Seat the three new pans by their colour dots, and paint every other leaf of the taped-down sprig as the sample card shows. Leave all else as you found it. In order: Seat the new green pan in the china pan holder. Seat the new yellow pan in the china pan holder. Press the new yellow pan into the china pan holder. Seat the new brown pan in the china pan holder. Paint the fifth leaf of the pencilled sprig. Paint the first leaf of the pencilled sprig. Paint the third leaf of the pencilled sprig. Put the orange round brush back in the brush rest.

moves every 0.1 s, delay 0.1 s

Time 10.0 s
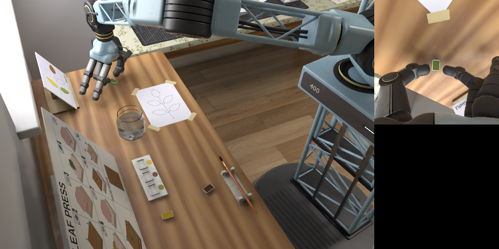C545 R431722529500600499449499414027t500473658i530625657m500524660r470625657e502609450

hold
hold
hold
hold
R500501499
R500503500
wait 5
R500498499t500502500m500497500
R500495499t500501499i500499501m500495498r500499501
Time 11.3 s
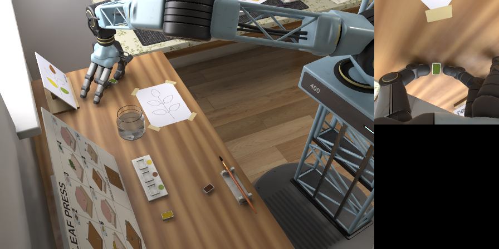C545 R431725529499600499449498414027t500474657i530625657m500524660r470625657e502611450

R500494500t500508496i500494505m500485493r500494505
Rt500514493i500493506m500478488r500493506
Rt500499501i500502499m500504502r500502499
Rt500496503
Rt500495504m500506507
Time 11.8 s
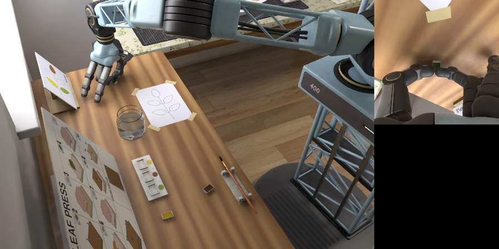C545 R430723529499600499449498414001t500483654i530620661m500507653r470620661e502610450

Rt500502503
Rt500506501m500496501
Rt500507500m500495500
Rt500502499m500498499
Rt500503498i500496504m500494497r500496504
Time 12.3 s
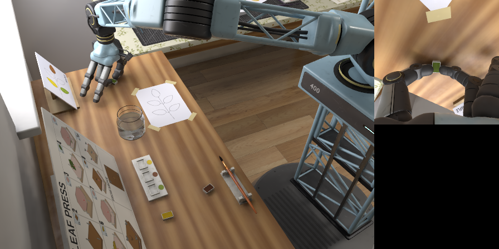C545 R431723529499600499449498414011t500481659i530624657m500516661r470624657e502610450

R500500499i500493506r500493506
R500490500500495500500i500493506r500493506
R500477500499489500500i500492506m500495497r500492506
R500459500498482500500i500492506r500492506
R501448498498476499500i500492506r500492506
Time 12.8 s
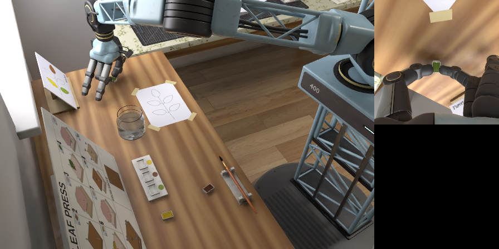C545 R430719529499600498456498410011t500481659i530617664m500515660r470617664e503607450

R504444488497469499500i500493505r500493505
R509449475497465498500
R515465459497465498500i500499500r500499500e517462477
R519482448498467497500i500499500r500499500e518467468
R522496441498469497500i500499501r500499501
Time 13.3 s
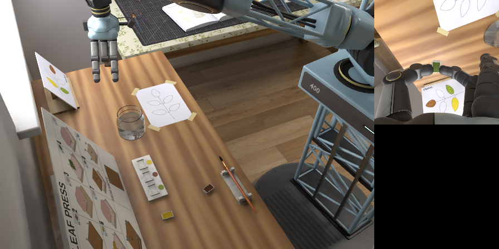C545 R434694519503600494509494401011t500481659i530607670m500515660r470607670e509587445

R522502440498471497500i500496502r500496502
R523504440499472497500i500497502r500497502
R522504440499472497500i500500499r500500499
R522504440499472497500i500499500r500499500
R522504441499472497500
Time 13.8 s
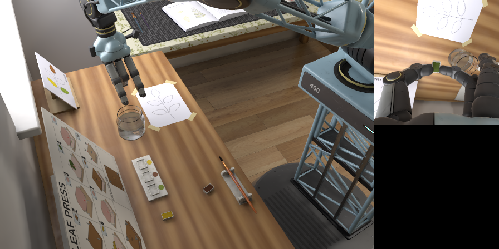C545 R446694489509599496559491420011t500481659i530605672m500515660r470605672e520575425

R522503440500472497500i500495502r500495502e524484468
R522503440500472497500e525485469
R522503441500473497500e526486470
R522504441501473497500e526488470
R522503441501472497500
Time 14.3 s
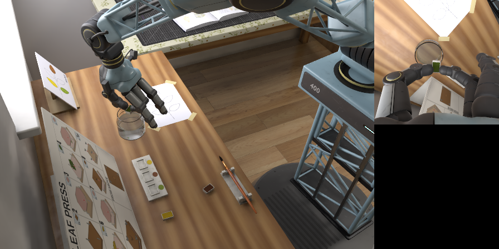C545 R458696458514599502590488459011t500481659i530600673m500515660r470600673e534566408

R523503441501472497500
R522503441501473497500
R522505441501473497500
R522507442501471498500
R522513445501472498500
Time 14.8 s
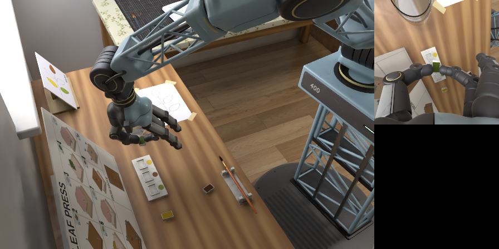C545 R470698427515598512598484508011t500481659i530600674m500515660r470600674e549561393

R517528457501480498500e516518468
R511543471501489499500e504530469
R505542486501495500500
R501530496
R500516501
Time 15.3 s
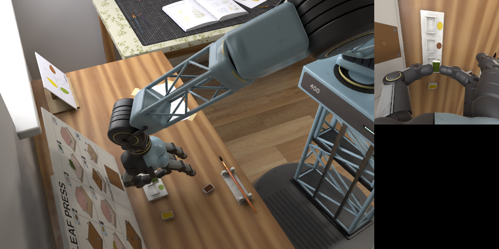C545 R478713407513597519590481538011t500481659i530600674m500515660r470600674e555570379

hold
hold
hold
hold
hold
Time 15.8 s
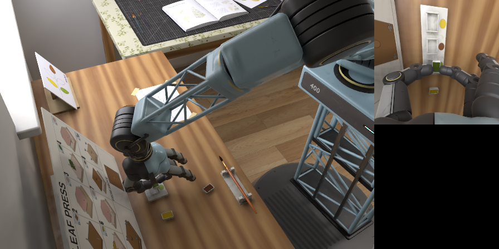C545 R478717407512597519591481538011t500481659i530600674m500515660r470600674e554572378

hold
R497501497
R495503495
R496504496
R499503499
R500503500
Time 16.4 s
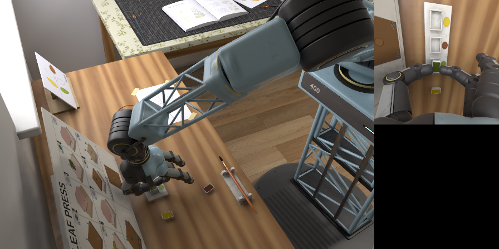C545 R477718406512597519591481538011t500481659i530600674m500515660r470600674e553574378

R500503500
R499502497499500500500
R498500496498500501500
R499500498495500503500
R501501500492500505500
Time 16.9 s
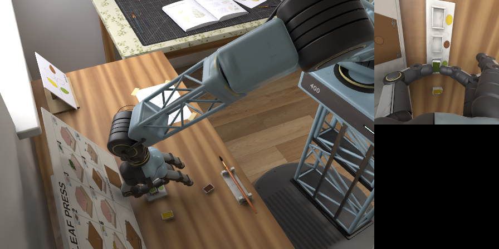C545 R476719405511598517591483538011t500481659i530600674m500515660r470600674e553574378

R502502502490500506500
R501502502490499506500
R501502502492499505500
R501501502495500503500
hold
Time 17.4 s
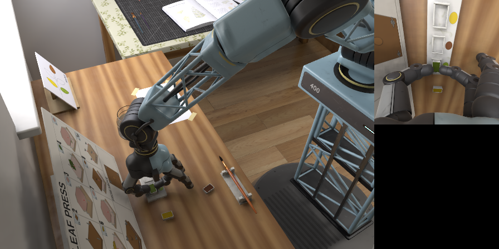C545 R476720405502600502591497541011t500481659i530600674m500515660r470600674e550565388

hold
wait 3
Rt500502499m500498499
Rt500499500m500499500
Rm500501500
hold
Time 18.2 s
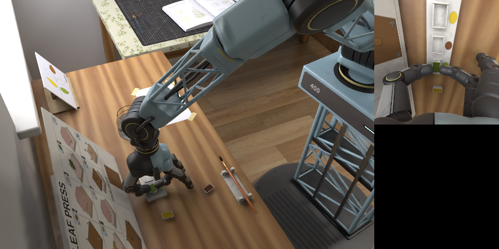C545 R477720405502600501591498540012t500480659i530600674m500515660r470600674e550564390

Rt500498500i500506497m500503500r500506497
Rt500495500i500515491m500506500r500513492
Rt500495499i500519488m500506500r500515491
Ri500516489r500514491
Ri500510493r500510493
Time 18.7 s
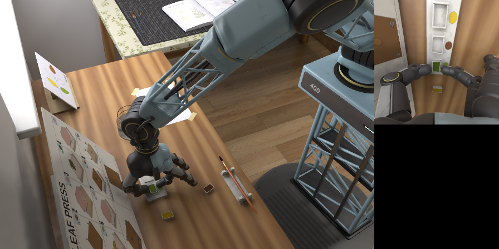C545 R477720405502600501591498540022t500476658i530616664m500521660r470613666e550564390

Ri500506495r500509493
hold
R500499500i500501499
R500497500i500504496
R500494500r500501499
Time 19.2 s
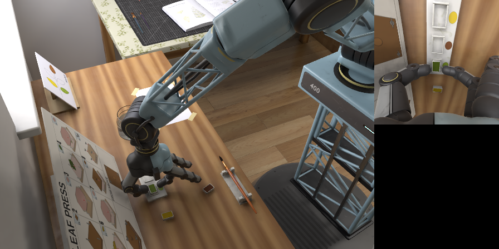C545 R476720405502600501591498540024t500475658i530621660m500522660r470624658e550564390

R500494500i500504496
Ri500504496
hold
hold
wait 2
R500495500500509500500t500499500m500502500
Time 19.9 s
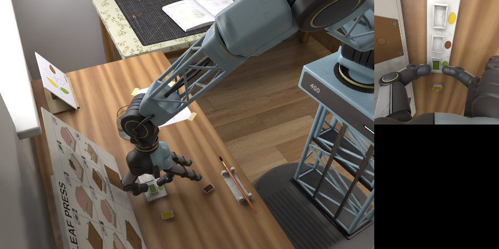C545 R476718405502600501591498540024t500475658i530622660m500522660r470624657e550563390

R501489499500520500500
R502486496500529500500
R504487493500534501500
R506491488500537500500e517502483
R509495484500537500500e517505480
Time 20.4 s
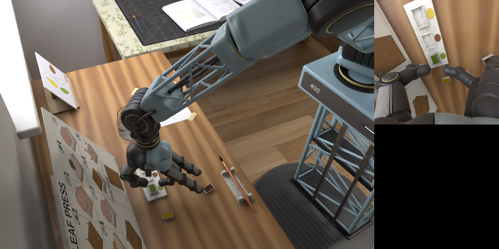C545 R478713403501600500600499496027t500474658i530622660m500524660r470624657e556563385

R510499482501537500500e519508477
R511500480501537500500
R511500479500538500500
R510500480500538500500
R511500480500537500500
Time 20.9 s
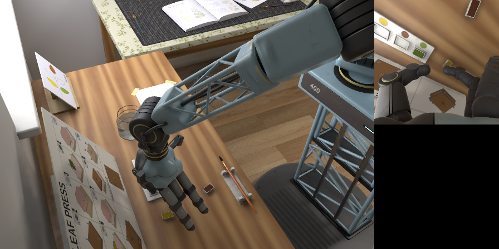C545 R483712393501600499574498433027t500474658i530622660m500524660r470624657e566566374

R510501481500535500500
R509505485500528500500
R506509490500519500500
R502507496500509500500
R501502499500503500500
